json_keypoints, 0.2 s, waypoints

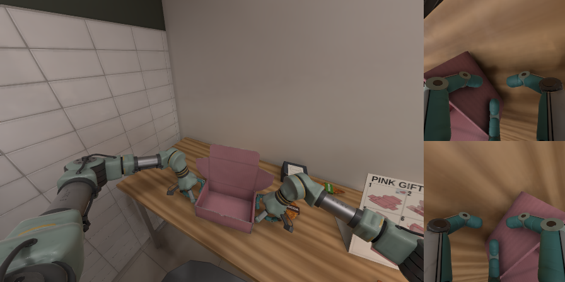R 515 -22 827, -3 38 -92, -7 92 38, 45, tips 0 -31 133, 27 15 132, -27 14 133. L 493 274 828, 3 -37 -93, -7 93 -37, 46, tips 0 31 133, 27 -15 133, -27 -15 133. Base. Camera 110 35 1426, 79 32 -53, 38 -93 0
{"right": {"points": [518.7, -67.3, 937.7, 517.3, -51.9, 814.3, 513.0, 8.2, 839.1], "thumb": [0.0, -30.9, 132.9], "index": [26.9, 14.8, 132.3], "middle": [-26.6, 14.4, 132.5]}, "left": {"points": [489.7, 318.1, 939.1, 490.5, 304.4, 815.4, 495.1, 243.3, 839.7], "thumb": [0.0, 31.2, 132.8], "index": [27.0, -14.8, 132.9], "middle": [-27.0, -15.2, 132.5]}, "base": [0.0, 0.0, 0.000]}

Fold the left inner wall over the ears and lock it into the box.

{"right": {"points": [551.6, -64.9, 937.7, 548.4, -51.3, 814.0, 534.9, 8.6, 838.6], "thumb": [0.0, -31.0, 132.4], "index": [27.7, 15.1, 133.1], "middle": [-26.6, 16.3, 132.6]}, "left": {"points": [469.3, 311.8, 939.4, 472.0, 298.6, 815.6, 485.7, 238.4, 840.2], "thumb": [0.0, 32.0, 133.4], "index": [27.1, -15.9, 133.1], "middle": [-27.1, -15.4, 132.5]}}
